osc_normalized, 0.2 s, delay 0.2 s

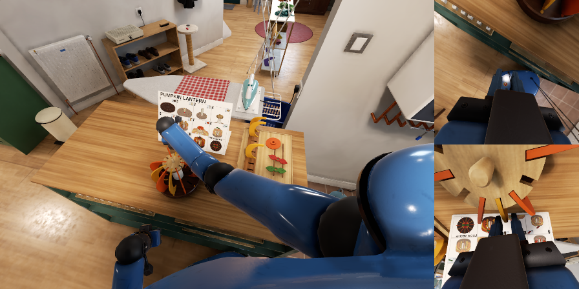R 677 3 1004, 24 -9 -97, 36 93 0, 22. L 322 173 948, 37 -7 -93, -18 -98 0, 22. Base. Camera 101 -22 1740, 57 -18 -80, -30 -95 0

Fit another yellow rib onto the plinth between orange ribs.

[0.027, -0.085, 0.115, 0.079, -0.020, -0.287, 0.54, 0.000, 0.000, 0.000, 0.000, 0.000, 0.000, 0.54, 0.000, 0.000, 0.000]
